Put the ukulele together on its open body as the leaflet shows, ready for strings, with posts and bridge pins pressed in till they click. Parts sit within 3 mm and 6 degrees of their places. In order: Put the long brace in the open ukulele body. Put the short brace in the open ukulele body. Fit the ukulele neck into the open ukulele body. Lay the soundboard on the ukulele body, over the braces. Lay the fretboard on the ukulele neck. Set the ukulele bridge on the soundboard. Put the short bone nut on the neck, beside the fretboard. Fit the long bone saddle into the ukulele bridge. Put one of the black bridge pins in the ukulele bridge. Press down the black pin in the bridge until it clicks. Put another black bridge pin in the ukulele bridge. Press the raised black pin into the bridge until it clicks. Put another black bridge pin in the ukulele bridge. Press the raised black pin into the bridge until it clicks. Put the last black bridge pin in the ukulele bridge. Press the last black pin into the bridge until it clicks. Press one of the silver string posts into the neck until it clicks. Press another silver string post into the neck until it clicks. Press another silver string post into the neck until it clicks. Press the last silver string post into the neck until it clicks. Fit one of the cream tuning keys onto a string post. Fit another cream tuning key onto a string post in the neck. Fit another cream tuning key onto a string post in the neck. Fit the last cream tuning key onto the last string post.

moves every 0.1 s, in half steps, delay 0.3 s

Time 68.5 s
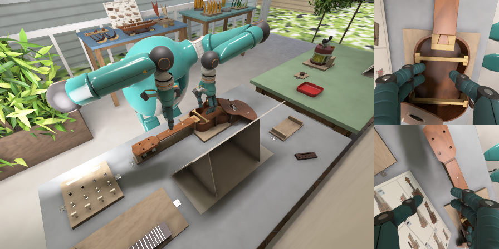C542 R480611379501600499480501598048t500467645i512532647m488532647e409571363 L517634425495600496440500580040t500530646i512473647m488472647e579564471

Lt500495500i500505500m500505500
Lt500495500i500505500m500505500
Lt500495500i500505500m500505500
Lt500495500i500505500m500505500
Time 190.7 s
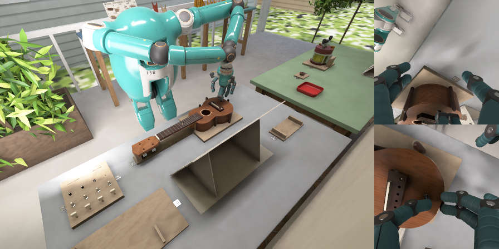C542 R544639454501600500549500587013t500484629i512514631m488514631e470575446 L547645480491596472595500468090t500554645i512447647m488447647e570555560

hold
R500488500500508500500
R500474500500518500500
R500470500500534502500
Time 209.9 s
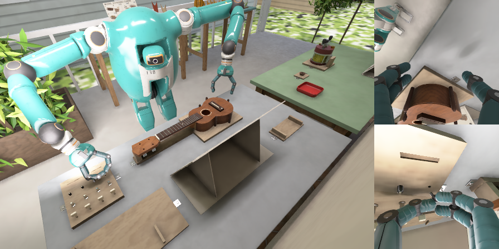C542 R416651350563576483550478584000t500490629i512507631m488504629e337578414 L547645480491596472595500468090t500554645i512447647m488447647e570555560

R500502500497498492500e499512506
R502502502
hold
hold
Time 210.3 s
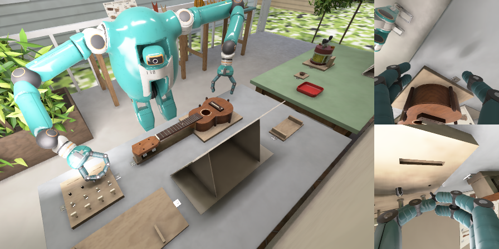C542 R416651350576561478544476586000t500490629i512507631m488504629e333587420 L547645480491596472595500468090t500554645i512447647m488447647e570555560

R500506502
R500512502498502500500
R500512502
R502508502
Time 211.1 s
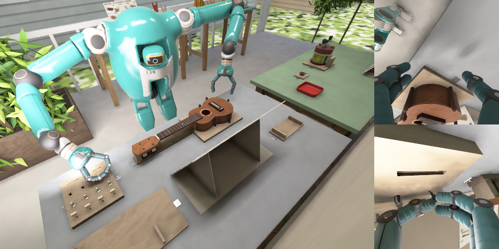C542 R417653350577560477544476586000t500490630i512507631m488504629e333588421 L547645480491596472595500468090t500554645i512447647m488447647e570555560

hold
R498502500
R496500500
R494500499
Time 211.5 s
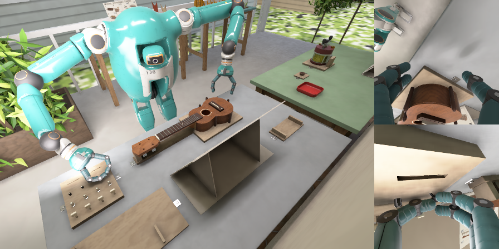C542 R417654350577560477544476586000t500490630i512507631m488504629e334589421 L547645480491596472595500468090t500554645i512447647m488447647e570555560

R494500499
R494500499t500503498
R494500499m500499500
R494502499e498512504
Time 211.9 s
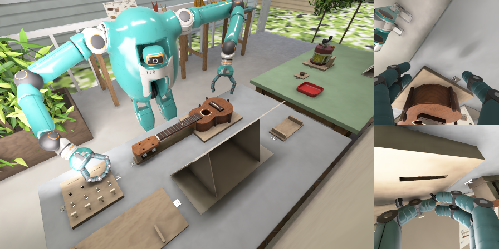C542 R416654350577560477544476586000t500490630i512507631m488504629e333589421 L547646480491596472595500468090t500554645i512447647m488447647e570555560

R496504498502500500500e499516506
hold
hold
hold
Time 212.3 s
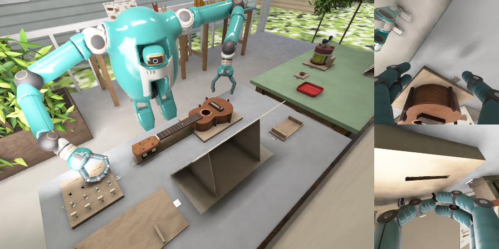C542 R415654350577560477544476586000t500490630i512507631m488504629e333590422 L547646480491596472595500468090t500554645i512447647m488447647e570555560

hold
R496504500
R496506500
hold
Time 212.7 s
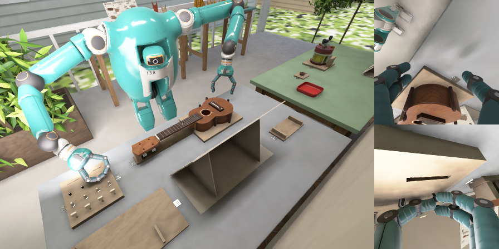C542 R415654350577560478544475586000t500490630i512507631m488504629e333591422 L547645480491596472595500468090t500554645i512447647m488447647e570555560

Ri500497498
Rt500501500i500499500
Rt500499500i500501500m500501500
Rt500497500i500502500m500503500
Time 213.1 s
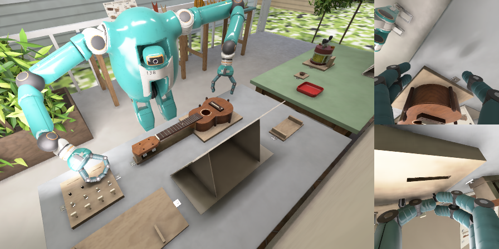C542 R415654350577560478544476586000t500490630i512507631m488504629e333591422 L547645480491596472595500468090t500554645i512447647m488447647e570555560

Rt500496500i500503500m500504500
Rt500495500i500505500m500505500
Rt500493501i500507500m500508501
Rt500492501i500505500
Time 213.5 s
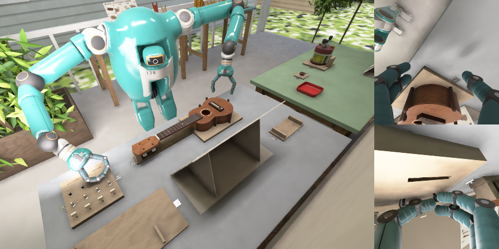C542 R415654350577560478544476586000t500490630i512509631m488504629e333591422 L547646480491596472595500468090t500554645i512447647m488447647e570555560

Ri500502500
Rt500495500
Rt500497500
Rt500498500i500499500
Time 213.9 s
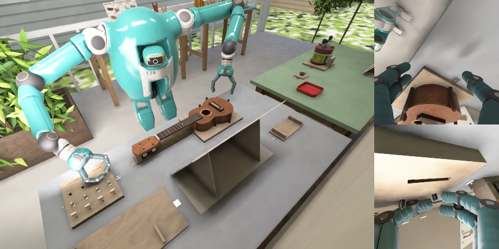C542 R415654350577560478544476586012t500484630i512515631m488512630e333591422 L547646480491596472595500468090t500554645i512447647m488447647e570555560

Rt500499500
hold
Rt500500501
R500500500t500501501
R500490500
R500478500502502502500t500501500
R500478500511508509500t500501500
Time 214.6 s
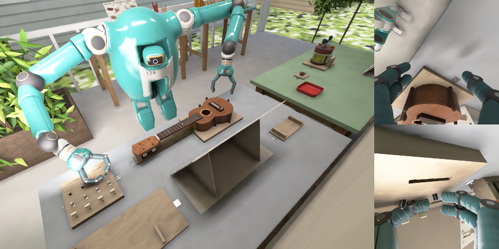C542 R415654350577560478544476586016t500481629i512514631m488514630e333591422 L547645480491596472595500468090t500554645i512447647m488447647e570555560

R502488500522514516500t500502500
R502496500533522524500t500502500
R500498498540530530500
R500496496538536534500
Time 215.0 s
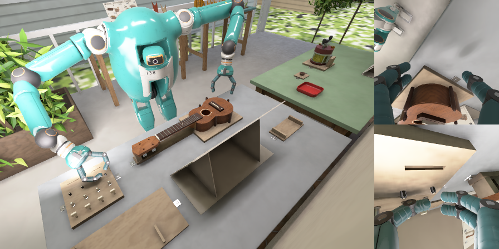C542 R414651350573565478549473583014t500482630i512514631m488514630e333586420 L547645480491596472595500468090t500554645i512447647m488447647e570555560

R500498498539540538500
R500498498535542540500
R500500496531544541500
R500500496527544539500
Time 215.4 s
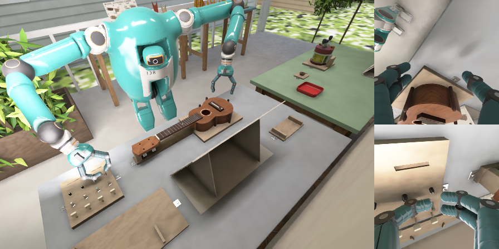C542 R414651350551584485573467560013t500484630i512514631m488514630e338574413 L547645480491596472595500468090t500554645i512447647m488447647e570555560

R500502498520542538500
R502502500516536532500
R502502500511530527500
R500502500506522519500e534500484
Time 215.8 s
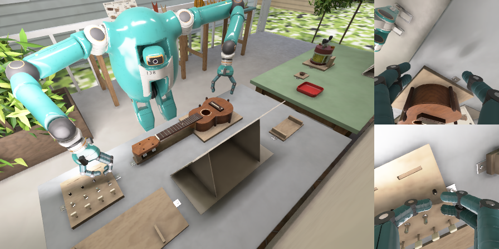C542 R413651349520598493595482526013t500484630i512514631m488514630e349573404 L547645480491596472595500468090t500554645i512447647m488447647e570555560

R500504500503514512500
R502502500503506506500
hold
hold
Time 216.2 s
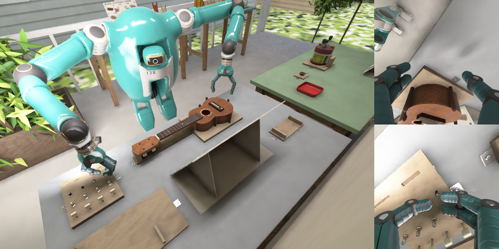C542 R413651349502600498600498505013t500484630i512514631m488514630e358574399 L547645480491596472595500468090t500554645i512447647m488447647e570555560

hold
R500510500
R500522500
R500524502
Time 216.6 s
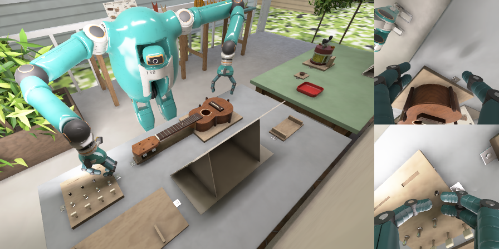C542 R413652349500600499600500503013t500484630i512514631m488514630e360574399 L547645480491596472595500468090t500554645i512447647m488447647e570555560

R500516500
R500508500
hold
hold
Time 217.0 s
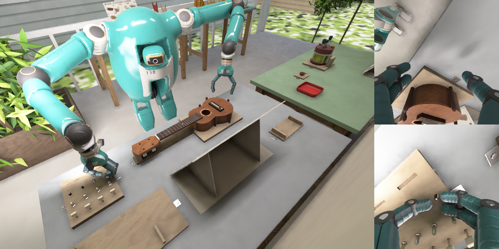C542 R413655349500600499600500503013t500484630i512514631m488514630e360576399 L547645480491596472595500468090t500554645i512447647m488447647e570555560

Rt500504500i500495500m500496501
Rt500505500
Rt500505500i500495500m500495500
Rt500504500i500494500m500494500
Rt500504500i500495500m500494500
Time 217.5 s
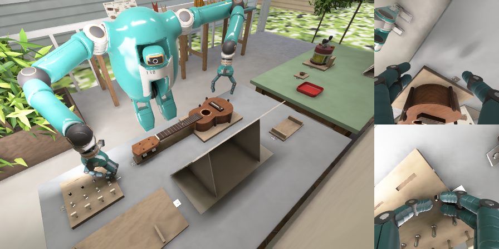C542 R413656349500600499600500503009t500486630i512512631m488512631e361577399 L547645480491596472595500468090t500554645i512447647m488447647e570555560

Rt500499499i500499499m500500499
Rt500501498i500498498m500500499
Rt500502497i500497497m500500498
Rt500504498m500498499
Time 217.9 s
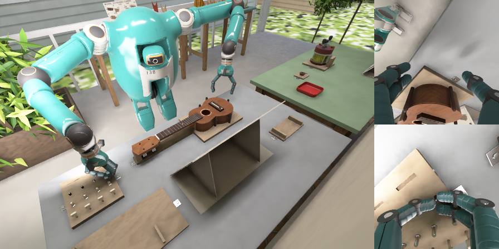C542 R413656349500600499600500503000t500490631i512508632m488506631e361577399 L547645480491596472595500468090t500554645i512447647m488447647e570555560

R500492500i500496498
R500486500t500503499
R500484498
R500488500
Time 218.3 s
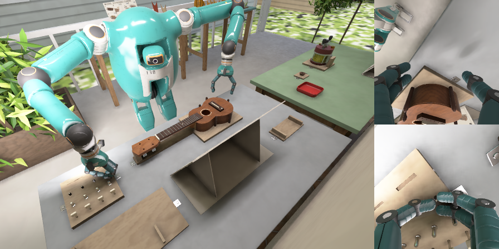C542 R413656349500600499600500503000t500490629i512509631m488506629e361577399 L547645480491596472595500468090t500554645i512447647m488447647e570555560

R500492500
hold
hold
hold
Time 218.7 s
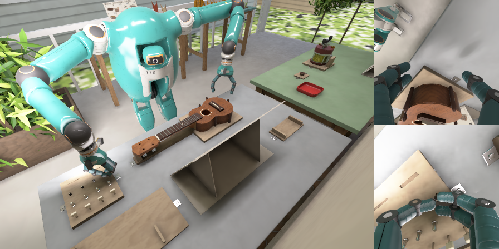C542 R413653349500600499600500503000t500490629i512509631m488505629e360575399 L547645480491596472595500468090t500554645i512447647m488447647e570555560

R509484507500498500500
R522466516500496500500
R542454531500490500500
R560452547500484500500
R575454560500482500500
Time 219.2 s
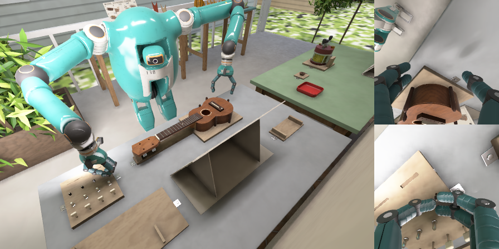C542 R414652350500600499600500504000t500490629i512509631m488505629e360574399 L547645480491596472595500468090t500554645i512447647m488447647e570555560

R586460569502480500500e535488486
R593466572502480500500e546492483
R593470572502480500500e554498482
R591476574502482500500
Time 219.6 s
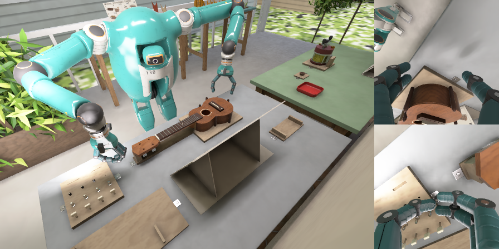C542 R426641359500600498599500514000t500490629i512509631m488505629e362571398 L547645480491596472595500468090t500554645i512447647m488447647e570555560

R593476574500482500500
R593480574500482500500
R593482574502482500500
R595484574502482500500
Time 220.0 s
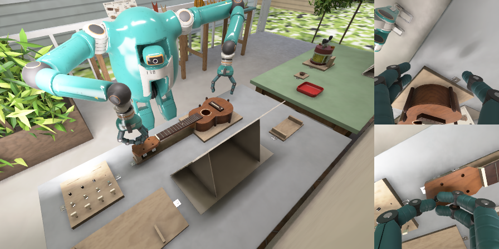C542 R446635376500600499596500529000t500490629i512509631m488505629e374570394 L547646480491596473595500468090t500554645i512447647m488447647e570555560

R595486574500484500500
R595486574500484500500e597498505
R593488574500484498500e600494513
R593490576500482498500i500494497
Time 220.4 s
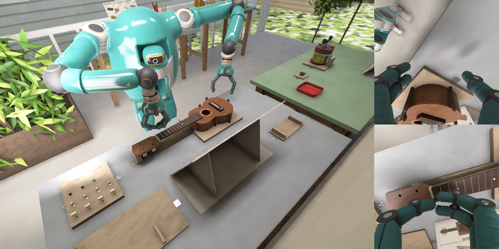C542 R467630392500600499591500542000t500490629i512509631m488505629e392572391 L547645480491596472595500468090t500554645i512447647m488447647e570555560

R595492576502482500500
R595494576502482500500
R595496574500482498500
R593500574500480498500
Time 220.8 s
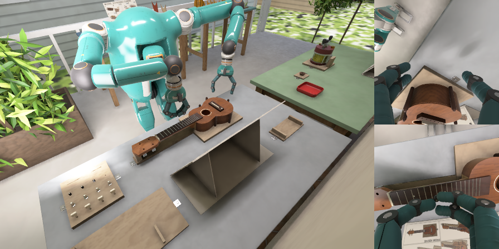C542 R488628408501600499585500553000t500490629i512509631m488505629e414572394 L547645480491596472595500468090t500554645i512447647m488447647e570555560

R593504574500480498500
R593510572500480498500
R586516569500480498500
R571524558500482498500e568500569
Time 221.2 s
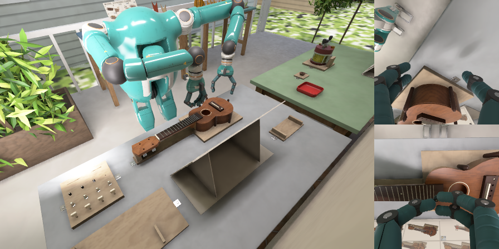C542 R509627425500600500576500565000t500490630i512509631m488505629e437572404 L547645480491596473595500468090t500554645i512447647m488447647e570555560

R555530544500486498500e551502559
R535530526500492498500e531510539
R517524512500496498500
R506514503
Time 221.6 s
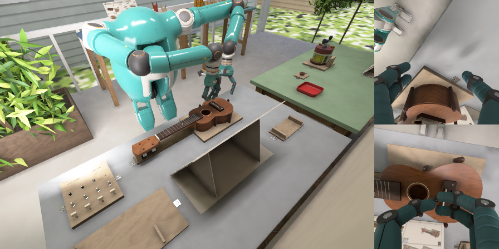C542 R527631440500600500566500575000t500490630i512509631m488505629e455573420 L547645480491596472595500468090t500554645i512447647m488447647e570555560

R502504502
hold
hold
R500506498498500500500
